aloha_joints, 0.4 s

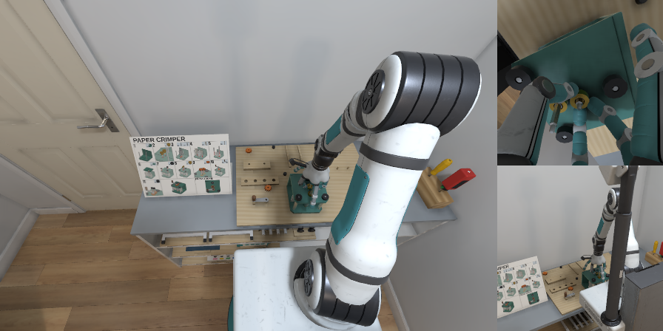R joints 14 25 127 0 27 65, 456 -98 144, 0 0 -100, 19 -98 0, 19, tips 0 -17 146, 89 -29 145, 10 14 146, -11 14 146, -89 -29 145. Torso joints 768. Base. Camera 16 183 905, 59 -3 -81, -5 -100 0
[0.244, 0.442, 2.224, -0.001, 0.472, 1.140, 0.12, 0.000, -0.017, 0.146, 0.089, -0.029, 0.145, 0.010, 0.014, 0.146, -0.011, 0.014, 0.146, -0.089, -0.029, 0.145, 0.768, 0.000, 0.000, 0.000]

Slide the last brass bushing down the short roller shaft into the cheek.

[0.240, 0.448, 2.226, -0.013, 0.459, 1.154, 0.03, 0.000, -0.008, 0.141, 0.089, -0.029, 0.146, 0.004, 0.006, 0.141, -0.006, 0.009, 0.143, -0.089, -0.029, 0.145, 0.768, 0.000, 0.000, 0.000]
